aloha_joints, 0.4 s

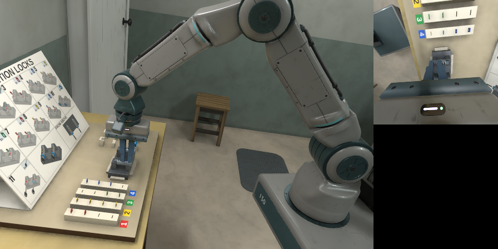R joints 12 37 -14 99 12 46 -110, 550 -205 908, 0 0 -100, 98 -21 0, 9. Torso joints 519. Base. Camera 572 464 1390, -23 -85 -47, -97 19 14
[0.215, 0.650, -0.247, 1.721, 0.208, 0.794, -1.914, 0.08, 0.519, 0.000, 0.000, 0.000]

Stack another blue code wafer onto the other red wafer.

[0.211, 0.642, -0.248, 1.720, 0.205, 0.804, -1.909, 0.09, 0.519, 0.000, 0.000, 0.000]
